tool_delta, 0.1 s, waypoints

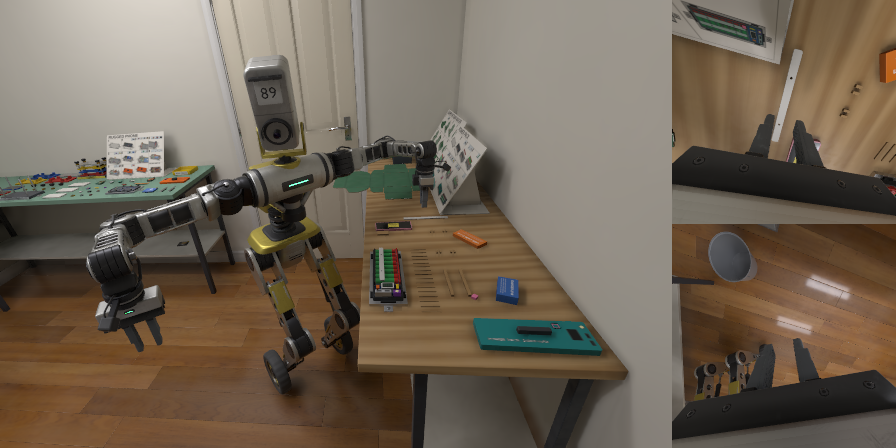R -459 521 512, 0 100 0, -91 0 -42, 27. L 297 541 1164, -1 100 -1, -8 -1 -100, 28. Base. Camera 612, -4 46 89, 100 9 0

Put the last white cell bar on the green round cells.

R501500499500500501500 L501497512501501500500 B501500500
